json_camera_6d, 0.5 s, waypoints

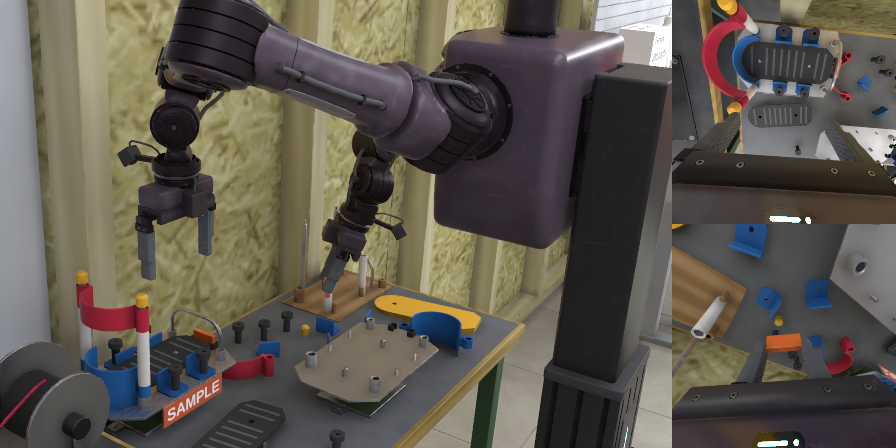R -16 108 1583, -39 87 29, 10 35 -93, 43. L -235 51 1229, -5 94 34, 54 -26 80, 110. Base. Camera 760, 5 -94 -34
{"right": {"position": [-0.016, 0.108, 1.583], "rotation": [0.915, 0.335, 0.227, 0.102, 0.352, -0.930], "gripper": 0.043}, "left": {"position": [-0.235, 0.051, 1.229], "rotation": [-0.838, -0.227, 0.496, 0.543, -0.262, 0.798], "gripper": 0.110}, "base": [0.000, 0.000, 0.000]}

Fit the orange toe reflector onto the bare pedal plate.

{"right": {"position": [0.103, 0.132, 1.511], "rotation": [0.598, 0.106, 0.794, 0.752, 0.268, -0.602], "gripper": 0.033}, "left": {"position": [-0.235, 0.051, 1.229], "rotation": [-0.838, -0.228, 0.495, 0.543, -0.263, 0.798], "gripper": 0.110}, "base": [0.000, 0.000, 0.000]}
